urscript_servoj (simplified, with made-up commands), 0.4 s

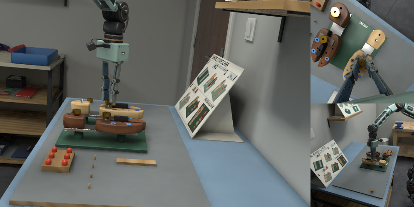R joints -12 58 43 78 -41 61 -166, 504 360 930, 0 0 -100, -74 67 0, 24. Torso joints 413. Base. Camera 546 -853 1229, 9 96 -25, 99 -7 10
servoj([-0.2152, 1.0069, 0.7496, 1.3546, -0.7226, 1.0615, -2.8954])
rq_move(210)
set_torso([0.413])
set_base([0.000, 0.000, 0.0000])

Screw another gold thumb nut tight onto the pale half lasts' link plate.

servoj([-0.3038, 0.9487, 0.5791, 1.3542, -0.5549, 1.0033, -2.1262])
rq_move(232)
